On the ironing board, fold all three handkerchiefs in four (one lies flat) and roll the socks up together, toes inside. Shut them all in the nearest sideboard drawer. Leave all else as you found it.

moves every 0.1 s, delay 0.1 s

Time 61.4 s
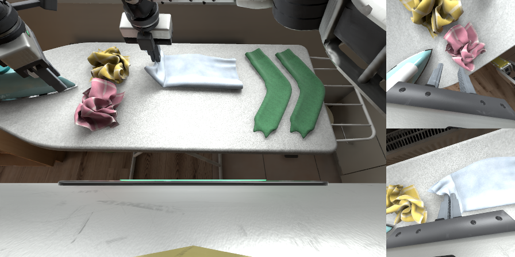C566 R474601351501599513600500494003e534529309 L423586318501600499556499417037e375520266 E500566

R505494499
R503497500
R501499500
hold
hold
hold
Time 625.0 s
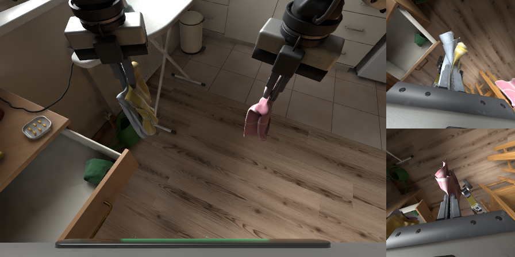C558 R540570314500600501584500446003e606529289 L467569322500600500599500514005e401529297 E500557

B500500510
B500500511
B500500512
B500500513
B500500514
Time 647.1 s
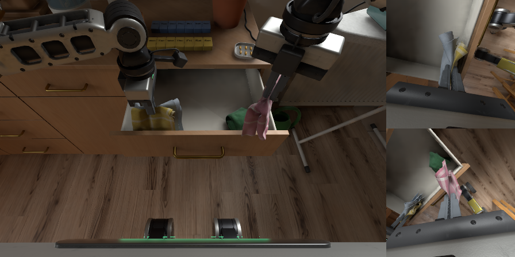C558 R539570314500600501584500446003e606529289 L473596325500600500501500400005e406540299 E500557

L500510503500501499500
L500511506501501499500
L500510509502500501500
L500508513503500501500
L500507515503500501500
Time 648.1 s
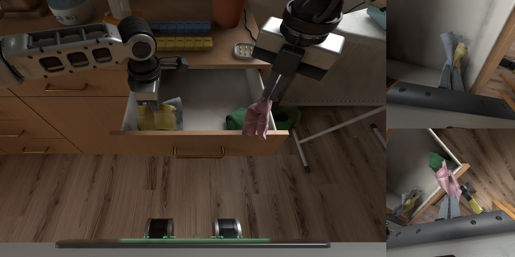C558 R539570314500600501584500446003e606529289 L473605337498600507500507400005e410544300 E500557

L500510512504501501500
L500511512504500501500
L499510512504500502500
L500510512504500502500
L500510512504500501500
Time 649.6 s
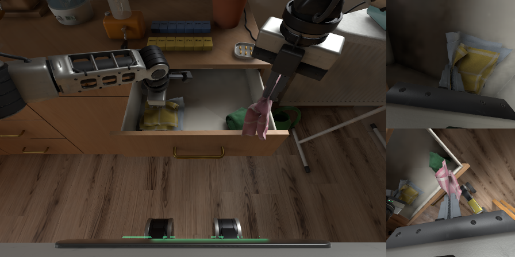C558 R539570314500600501584500446003e606529289 L473623356492596527498527404005e419551302 E500557

L500511511504501500500
L500511512504501500500
L500509511503500500500
L500507509502500500500
L500505507502500500500
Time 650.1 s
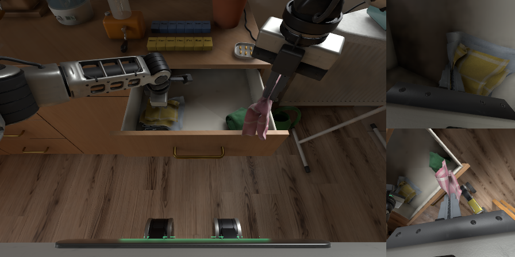C558 R539570314500600501584500446003e606529289 L473628361492594532497532405005e423554302 E500557

L500503504
L500502502
hold
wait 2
L500501501501500500510
L500501501501500500503
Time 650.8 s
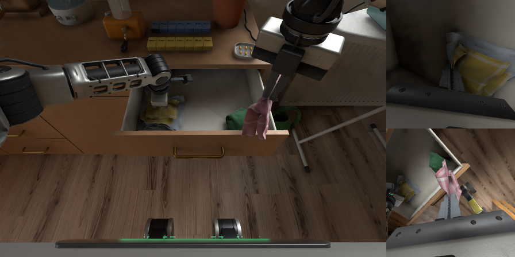C558 R539570314500600501584500446003e606529289 L473629363492594534497534406005e424555302 E500557

L499501501502501500503
L499500501502501500500
L500500501502500500506e499497500
L500501502503500500500
L500501502503500501507
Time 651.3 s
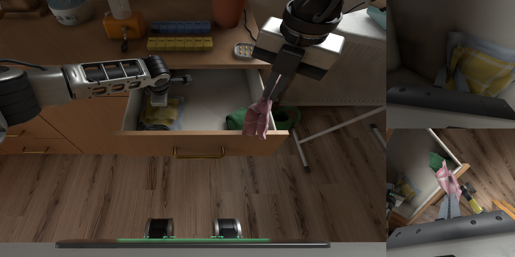C558 R539570314500600501584500446003e606529289 L473629364492593537497537407020e424555302 E500557

L499501502
L500502502501500500507
R500500500
L500502501501500500505
hold
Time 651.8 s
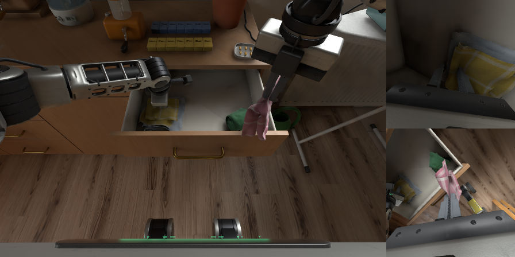C558 R539570314500600501584500446003e606529289 L473629365492591541497540409033e423554302 E500557

L500502501501500500503
hold
L499502500
hold
hold
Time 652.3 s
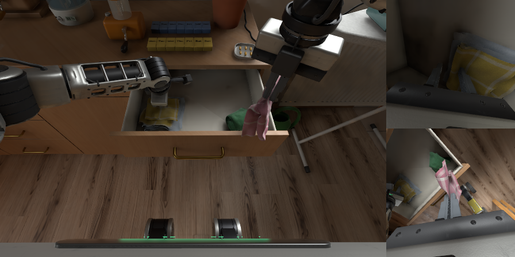C558 R539570314500600501584500446003e606529289 L473628366492590542497542409040e423554302 E500557

hold
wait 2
L500500499
L500496498500500501504
L499489496
L499483494500500500503
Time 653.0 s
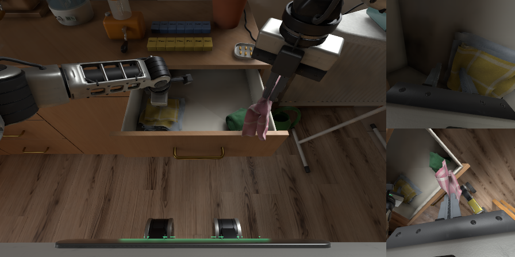C558 R539570314500600501584500446003e606529289 L473627365492590542496542409044e423554302 E500557

L500479491498500500500
L500478487495500499503
L499478483494500499500
L499479481494499499503
L499480480493499499500
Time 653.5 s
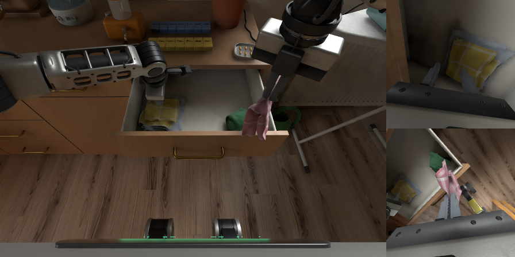C558 R539570314500600501584500446003e606529289 L472616358493593536497536407053e417549301 E500557

L498480481493500498504
L498480483493500498500
L497479485493499498505e491487499
L496478486492500497500
L494478487492500496505
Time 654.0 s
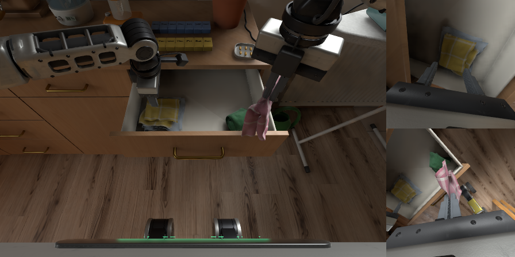C558 R539570314500600501584500446003e606529289 L471605349496597524499524403062e412544301 E500557

L493477488492500495500
L491477489492500496505
L490476489492500496500
L490477490492500496504
L489479492492500496500
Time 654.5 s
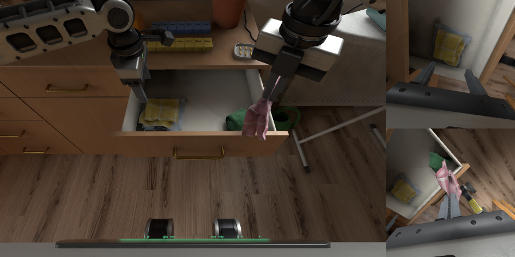C558 R539570314500600501584500446003e606529289 L467592342504599509500509400076e405538298 E500557

L490481494493500497500
L493486496496500498500
L496492498498500498500
L498497499499500499500
L499500500499500500500
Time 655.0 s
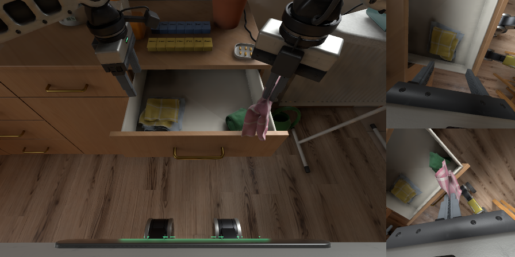C558 R539570314500600501584500446003e606529289 L463584340509600501500501400076e401536296 E500557

L500500500
hold
hold
R499499501500501500500
R497499502500503500500
R494497504500507500500
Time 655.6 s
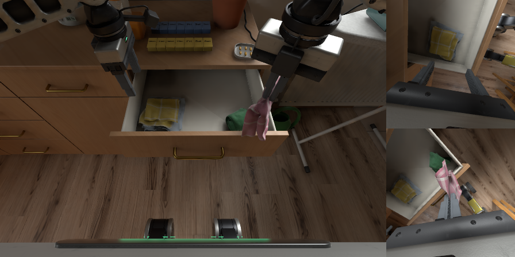C558 R539570314500600501584500446003e606529289 L463584340508600500500500400076e401535296 E500557

R491496506500510500500
R489496508500512500500
R488497509500514500500
R487498509500514500500
R486498508500514500500
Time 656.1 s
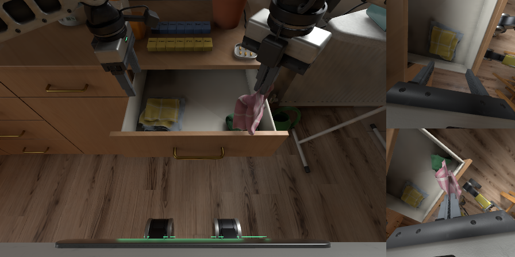C558 R534568318500600500572500431003e601528293 L463584340508600500500500400076e401535296 E500557

R486498508500515500500
R486499509500515500500
R485500509500514500500
R484500509500513500500
R483501510500513501500
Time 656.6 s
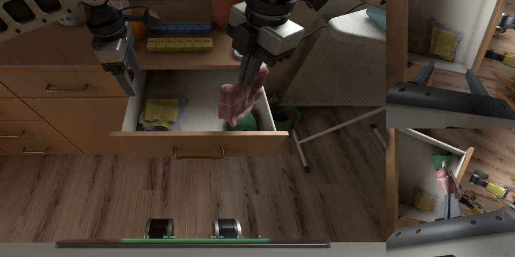C558 R527568323500600500551500414003e593528299 L463584340508600500500500400076e401535296 E500557

R482502511500513501500
R481504511500513500500
R481505510501512500500
R482506509501512500500
R484506508500513500500
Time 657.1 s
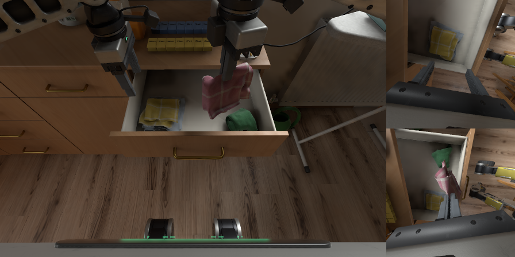C558 R518569328500600500531500405003e583528304 L463584340508600500500500400076e401535296 E500557

R487506507500513500500
R490507505500512500500
R494509502500509500500
R496512499500505500500
R498515497501503501500
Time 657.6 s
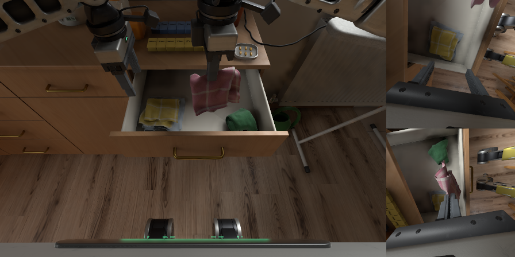C558 R511573331500600500508500400003e577529306 L463584340508600500500500400076e401535296 E500557

R498517496501503501500
R499519495500503500500
R499520494500502500500
R499520495500502500500
R500519495500502500500
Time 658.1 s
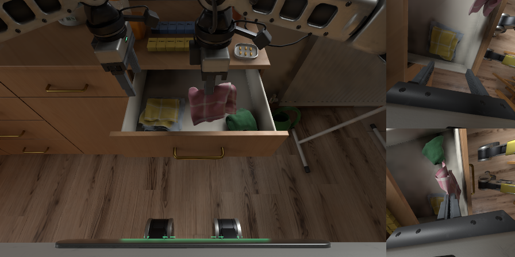C558 R510582329500600500503500400003e578534305 L463584340508600500500500400076e401535296 E500557

R500518495
R500518495
R500516496
R500513497
R500509498
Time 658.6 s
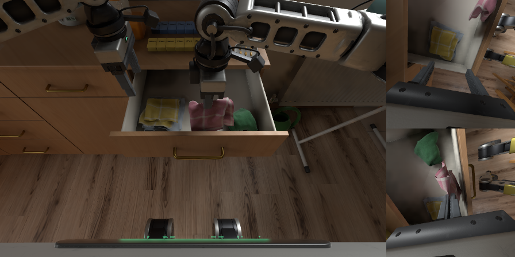C558 R510592327500600500501500400003e578539304 L463584340508600500500500400076e401535296 E500557

R500506498
hold
hold
hold
hold
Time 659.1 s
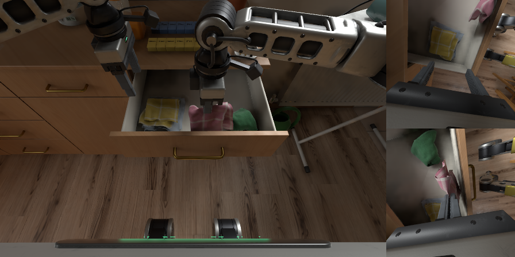C558 R510595326500600500501500400003e579541304 L463584340508600500500500400076e401535296 E500557

hold
hold
hold
R499502500
R498504500
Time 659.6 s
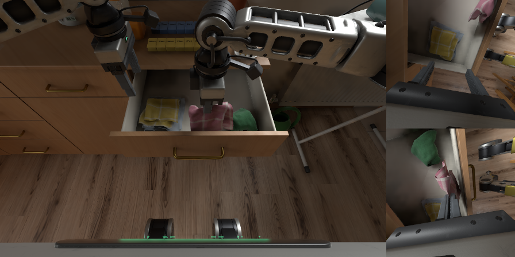C558 R510595326500600500501500400003e579541304 L463584340508600500500500400076e401535296 E500557

R497507501500501500500
R496509502
R495511503
R496511504
R497509508502500500500
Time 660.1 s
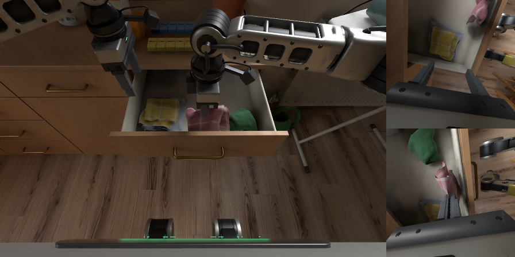C558 R508600327500600500500500400003e577543304 L463584340508600500500500400076e401535296 E500557

R497508512503500500500
R498507515503500500500
R499507515503500500500
R499508515503500500500
R499509513503500500500
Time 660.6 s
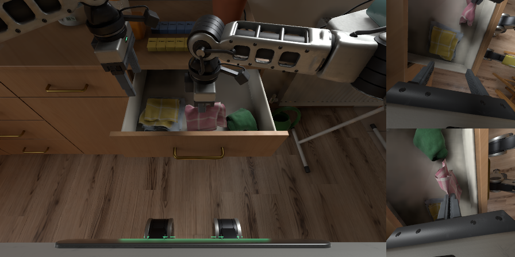C558 R507604334500600505500505400003e574544304 L463584340508600500500500400076e401535296 E500557

R500509512504500500500
R500509512504500500500
R500509512504500500500
R500510512504500500500
R500510512504500500500
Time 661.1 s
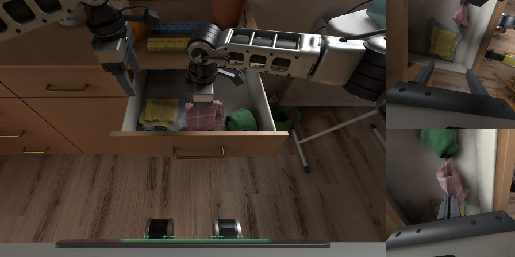C558 R507609340500599511500511401003e572546305 L463584340508600500500500400076e401535296 E500557

R500510511503500500500
R500510511503500500500
R500510511504500500500
R500510511504500500500
R500511511504500501500
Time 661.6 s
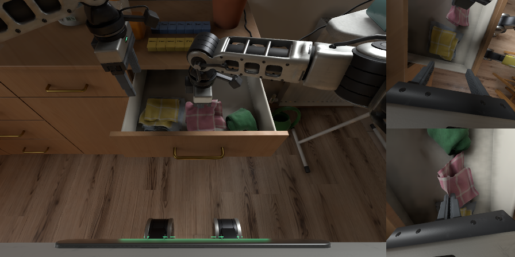C558 R507614346501598518500518402003e570548304 L463584340508600500500500400076e401535296 E500557

R500511511504500500500
R500511511504500500500
R499510511503500500500
R500510512503500500500
R500510512504500500500
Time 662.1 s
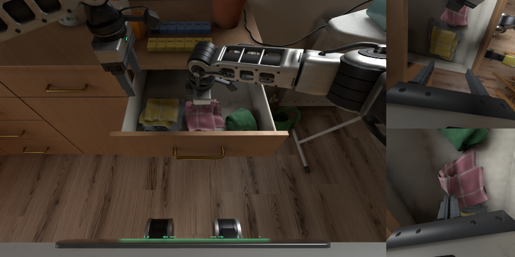C558 R506620353500597524500524403003e567550304 L463584340508600500500500400076e401535296 E500557

R500510511504500500500
R500510511504500501500
R500509512505500500500
R500509513505500500500
R499508513505500500500
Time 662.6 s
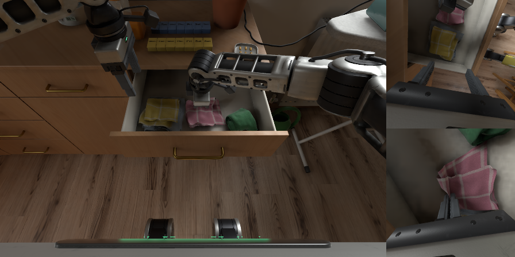C558 R507626359500595531500531405003e565553304 L463584340508600500500500400076e401535296 E500557

R500507511505500500500
R500505510506500501500
R500504507505500501500
R500503505503500500500
R499501503502500500500
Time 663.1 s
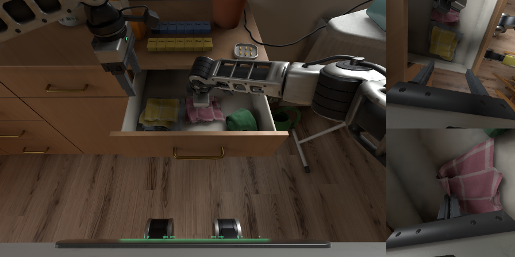C558 R507629364500592539500539408003e563555303 L463584340508600500500500400076e401535296 E500557

R500500501
hold
hold
hold
R500500500500500500507
R500499500
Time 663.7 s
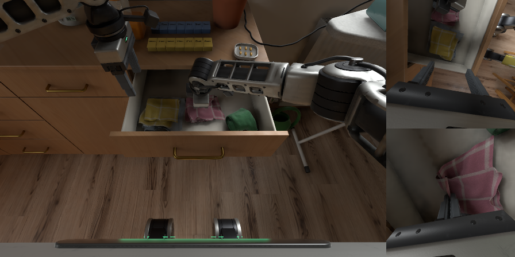C558 R506629365500591541500541409003e562555303 L463584340508600500500500400076e401535296 E500557

R500499500500500500511
R500498501
R500498501501500499509
hold
R500499500501500500508
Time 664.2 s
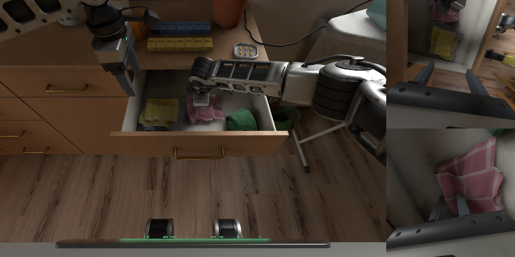C558 R507628365500591541500541409027e562555303 L463584340508600500500500400076e401535296 E500557

R500499500
R500499500
hold
R500499501
hold
R500500500500500500503
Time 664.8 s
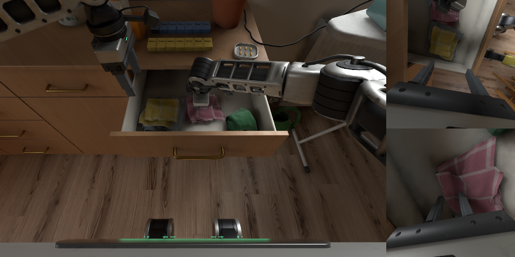C558 R507628365500591542500542409035e563554303 L463584340508600500500500400076e401535296 E500557

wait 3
R500500500
hold
hold
R500498500
R500494500
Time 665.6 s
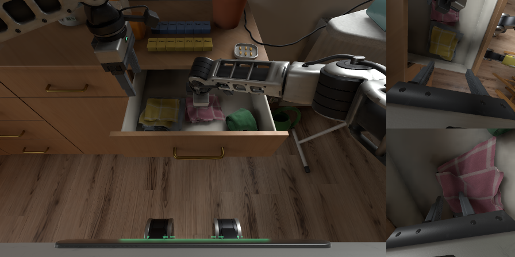C558 R507628365500591542500542409038e563554303 L463584340508600500500500400076e401535296 E500557

R500489499499500500500
R500486497
R501483495496500500500
R502481494494500500500
R504481492493500500500
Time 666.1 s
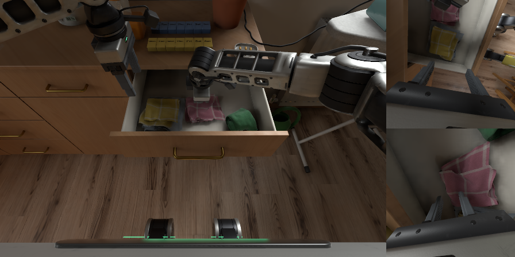C558 R507622364500592540500540408038e565551304 L463584340508600500500500400076e401535296 E500557

R506482490493500500500
R508483489493500500500
R508484488492500500500
R509485488492500500500
R508486487493500500504
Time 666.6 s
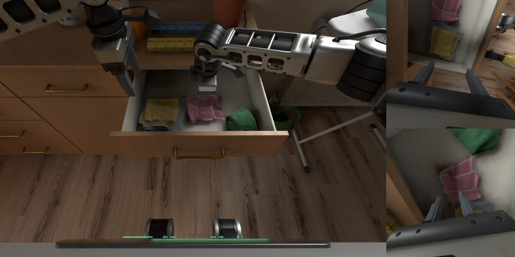C558 R510612358500596527500527404038e570546305 L463584340508600500500500400076e401535296 E500557

R509486488493500500500
R510487488493500500503
R511488487493500500500
R512488486493500499500
R513489486493500499500
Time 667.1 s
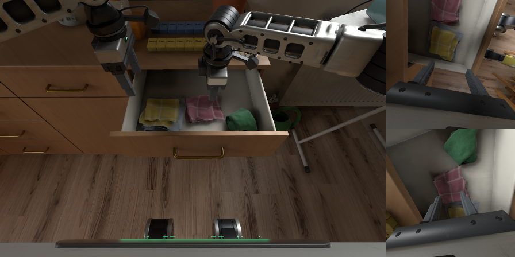C558 R516604351499599513500513401045e576543304 L463584340508600500500500400076e401535296 E500557

R512490486493500500504
R512492487493500500500
R511493488494500500500
R508495492496500500500
R505497495497500500500
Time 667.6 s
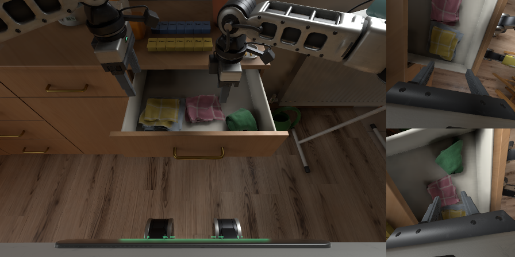C558 R522599344500600502500502400049e582540303 L463584340508600500500500400076e401535296 E500557

hold
R501500499
hold
hold
R499501500500498500500
R497502500500495500500
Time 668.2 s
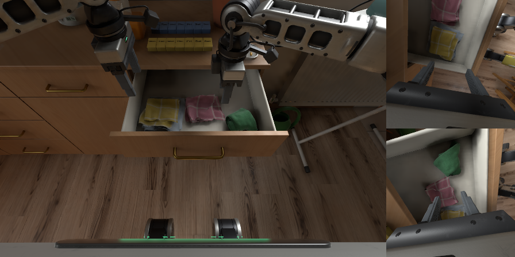C558 R523599343500600500501500400049e583540302 L463584340508600500500500400076e401535296 E500557

R495504500499491500500
R494506499499488500497
R493507498499484501500
R491508499499482501500
R490509499498481501500
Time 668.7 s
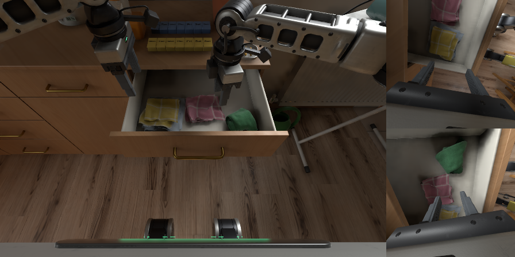C558 R520601342499600498522499403046e581541303 L463584340508600500500500400076e401535296 E500557

R490509498498481501497
R491509498499481501500
R491509499499481501500
R491510499498481500500
R490510498498481500496
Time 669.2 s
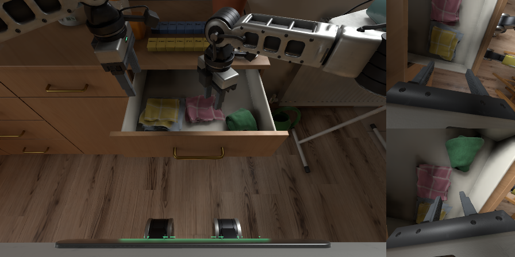C558 R515606342499600495555496417043e575543304 L463584340508600500500500400076e401535296 E500557

R490511498499482501500
R491511499499482501500
R491511499498481501500
R490511499498481501496
R490512498499481502500
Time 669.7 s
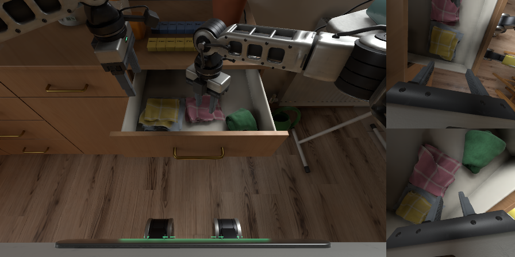C558 R509612341500600491581495441034e569545305 L463584340508600500500500400076e401535296 E500557

R490512498499481502500
R490513499499481502500
R490514499498481502496
R491514498498481502500
R490513498499482502500
